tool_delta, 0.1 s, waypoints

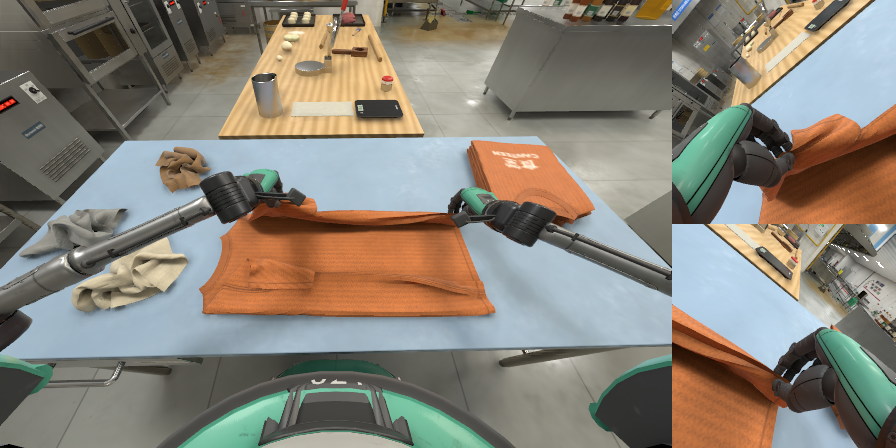R 326 473 394, 0 96 27, 2 -27 96, 3, tips 16 41 123, 21 59 125, 4 59 125, -13 54 121, -28 55 109. L -149 414 386, 1 97 23, -2 23 -97, 0, tips 16 -44 122, 21 -58 125, 4 -58 124, -13 -54 122, -28 -56 109. Base. Head 0 48. Camera 1337, 0 79 61, 100 0 0

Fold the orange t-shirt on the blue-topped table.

R500480500492500500497t501511496i499491497m499496498r500500500l500500500 L500551508495500500501t501492497i500509497m500502499r500499500l500498500 B500500500 E497498
